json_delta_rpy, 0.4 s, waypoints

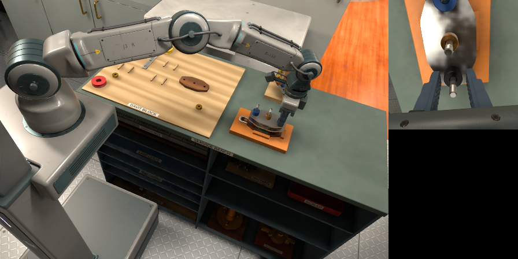R 426 -612 897, 0 -1 -100, 100 -3 0, 33. Base. Camera -315 -535 1585, 62 20 -76, 38 -92 7

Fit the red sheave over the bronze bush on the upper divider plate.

{"arm": {"position": {"x": 0.2, "y": 0.2, "z": 4.7}, "rotation": {"roll": -0.1, "pitch": -0.1, "yaw": 0.0}}}
